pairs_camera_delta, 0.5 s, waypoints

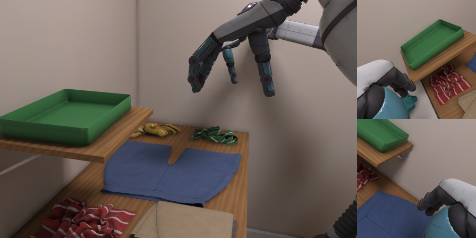R 140 -154 1176, -4 95 32, -99 -7 10, 119, tips 21 -14 152, 30 130 154, 6 130 155. L 110 -69 628, -4 94 33, 97 11 -21, 119, tips 21 14 152, 30 -130 154, 6 -130 154. Base. Camera 669, 4 -94 -33

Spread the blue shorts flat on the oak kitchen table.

R: position x=-1 y=+74 z=-25 rotation rx=-6.1 ry=-13.7 rz=-0.8 index index_x=+0 index_y=+0 index_z=+0 middle middle_x=+0 middle_y=+0 middle_z=+0 | L: position x=+0 y=+0 z=+0 | base forward=+0 left=+0 turn_left=+0.0
